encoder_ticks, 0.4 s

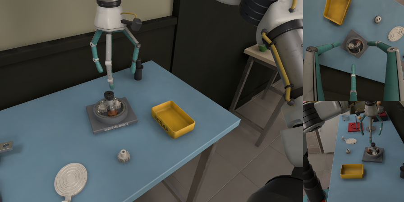R joints 129 21 -114 70 -56 93 133, 578 -48 176, -1 0 -100, 0 100 0, 103, tips 0 -57 200, 51 29 200, -51 29 200. Torso joints 330. Camera 56 133 521, 66 -40 -63, -49 -87 4
3510,2290,751,2847,1410,3112,3560,103,0,-57,200,51,29,200,-51,29,200,330

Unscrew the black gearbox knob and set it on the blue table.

3486,2259,733,2832,1411,3071,3563,99,0,-56,200,48,28,200,-48,28,200,330
